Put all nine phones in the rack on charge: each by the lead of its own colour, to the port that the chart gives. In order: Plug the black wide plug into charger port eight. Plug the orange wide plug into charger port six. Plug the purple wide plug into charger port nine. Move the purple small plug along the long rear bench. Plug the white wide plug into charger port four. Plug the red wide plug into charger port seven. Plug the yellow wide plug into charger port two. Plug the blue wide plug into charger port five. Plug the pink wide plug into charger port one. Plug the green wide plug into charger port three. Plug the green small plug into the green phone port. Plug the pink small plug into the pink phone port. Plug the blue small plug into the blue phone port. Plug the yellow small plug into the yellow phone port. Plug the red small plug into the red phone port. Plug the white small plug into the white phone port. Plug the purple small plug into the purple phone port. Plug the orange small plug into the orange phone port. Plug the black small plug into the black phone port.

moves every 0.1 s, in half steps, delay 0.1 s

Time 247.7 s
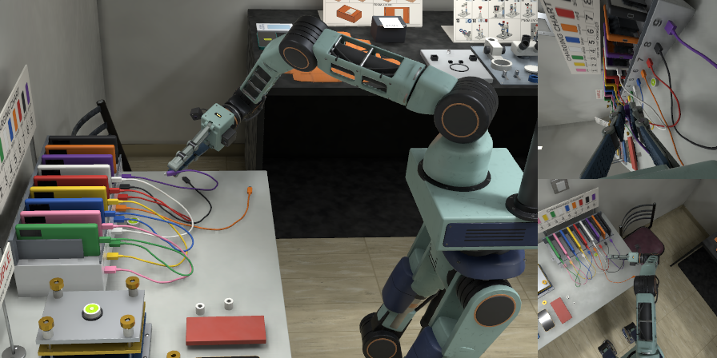C532 R455732625442527423496593536012e528652623

R466506511468520499500
R463504509470518500500
R460506506473516502500
R457506505478512499500
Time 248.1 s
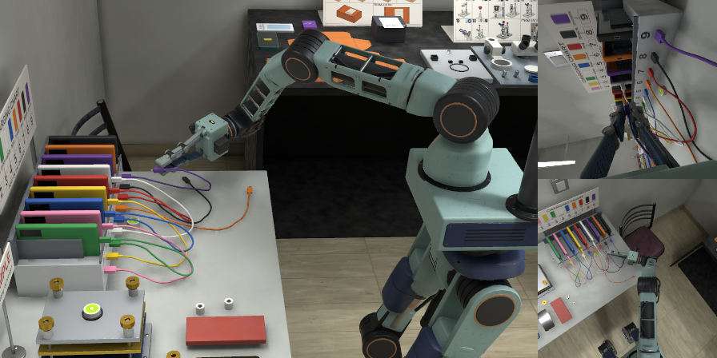C532 R447733627431510428500599514012e529661628

R455506504483510500500
R456504501
R459504498496504500500
R461502499
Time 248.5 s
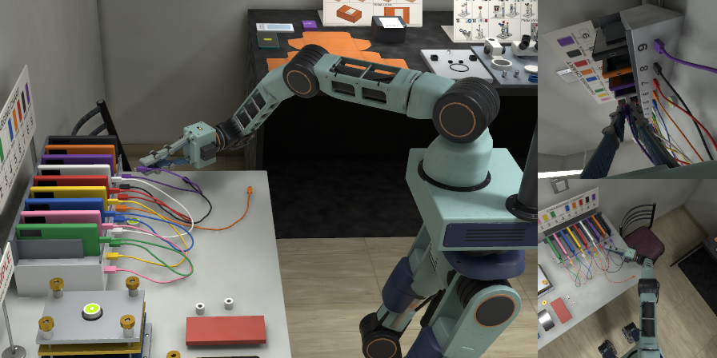C532 R438734628427501432500600501012e530670630

R468502499
R480502499
hold
hold
